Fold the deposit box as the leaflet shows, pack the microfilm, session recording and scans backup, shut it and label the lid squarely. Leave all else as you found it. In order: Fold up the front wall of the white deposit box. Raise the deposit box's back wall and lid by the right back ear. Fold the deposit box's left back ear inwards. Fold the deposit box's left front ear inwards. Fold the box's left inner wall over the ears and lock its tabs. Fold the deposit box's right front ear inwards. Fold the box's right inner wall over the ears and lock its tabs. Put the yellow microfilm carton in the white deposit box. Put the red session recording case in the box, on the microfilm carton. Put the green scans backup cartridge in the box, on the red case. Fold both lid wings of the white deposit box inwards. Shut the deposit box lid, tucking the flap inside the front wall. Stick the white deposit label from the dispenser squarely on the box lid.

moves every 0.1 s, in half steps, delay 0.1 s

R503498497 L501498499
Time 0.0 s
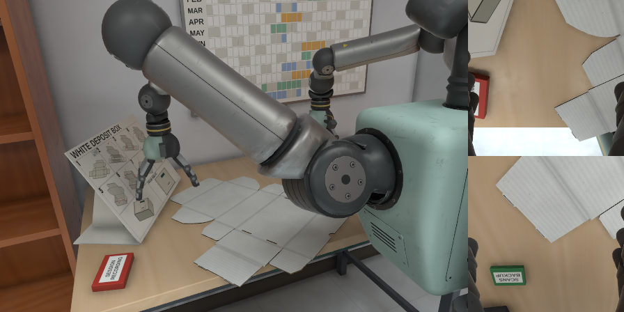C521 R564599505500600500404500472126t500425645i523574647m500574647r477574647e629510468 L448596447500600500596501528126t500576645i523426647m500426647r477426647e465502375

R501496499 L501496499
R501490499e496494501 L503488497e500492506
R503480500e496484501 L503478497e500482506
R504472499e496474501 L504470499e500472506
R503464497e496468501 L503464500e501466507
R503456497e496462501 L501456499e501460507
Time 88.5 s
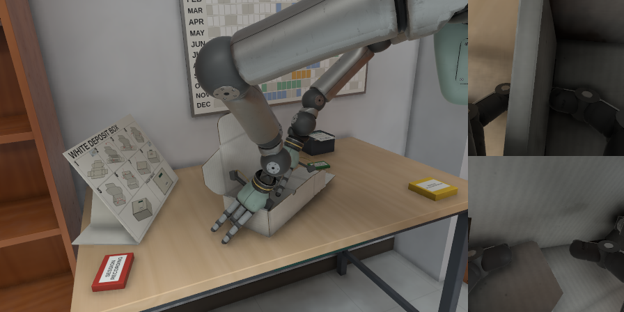C521 R522620486453585475485465407048t500462629i523602629m500528631r477602630e611511522 L496630453457587524563510577004t500511627i523413642m500489631r477408637e495517386

R572418499492492494500t500507500
R585440492483498494500t500507499
R598468486473506492500e587480521
R608486479466510490500t500502499
R610490478465512491500
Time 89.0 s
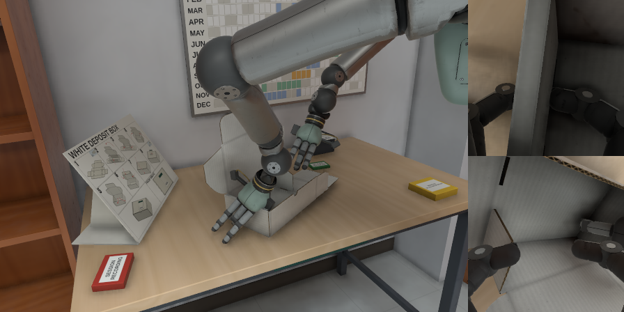C521 R544604484457582463483453414043t500469629i523602629m500529631r477603629e630500529 L496630453458587524563510577004t500511627i523413642m500490631r477408637e495517386

R613492478464512490500
R608492479466512490500
R583494481473510492500
R540496488
hold
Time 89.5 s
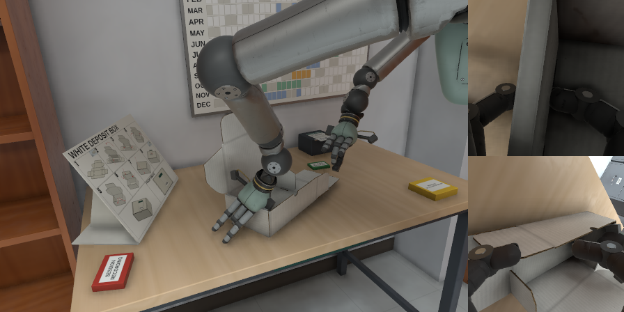C521 R570602479458572445471432433042t500469629i523602629m500529631r477603629e657501529 L496630453458587524563510577004t500511627i523413642m500490631r477408637e495517386

R496500498
hold
hold
hold
R502498496
R500498494
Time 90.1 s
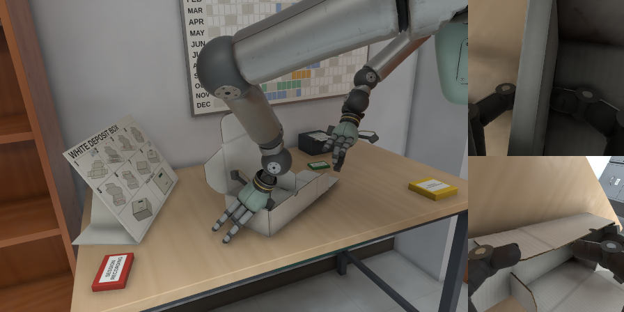C521 R570602479458572445471432433042t500469629i523602629m500529631r477603629e658501529 L496630453458587524563510577004t500511627i523413642m500490631r477408637e495517386

hold
hold
hold
R489524491500504500500
R477548483500510500500 Lt500489494m500524482
R472554485497512500500
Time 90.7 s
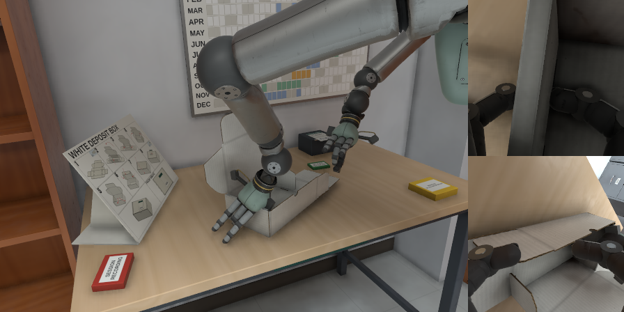C521 R569604478458572446470432433042t500469629i523602629m500529631r477603629e656502529 L496630453458587524563510577004t500511627i523413642m500490631r477409637e495517386

R470548497497510500500
R467526520497504497500
R462504538497498494500
R451494542495496491500
R443494530492498491500t500499500e432498500
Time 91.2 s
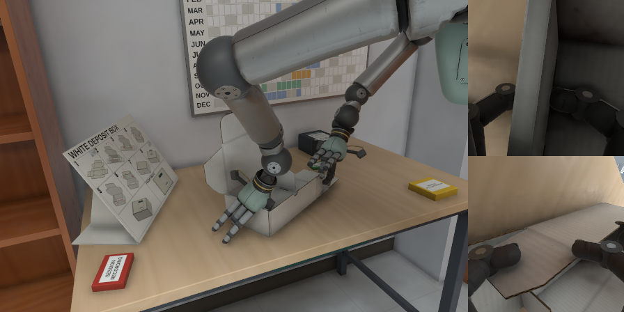C521 R560614481456572446465431437042t500469629i523602629m500529631r477603629e646509529 L496630453458587524563510577004t500511627i523413642m500490631r477409637e495517386

R433492515493500493500 Lr500507504
R428494498497502494500 Lt500492494m500526481
R429498476497502494500m500505504 Lt500492494r500506503
R428500457496502493500m500511508 Lt500494495r500505503
R436502439496502493500m500519514
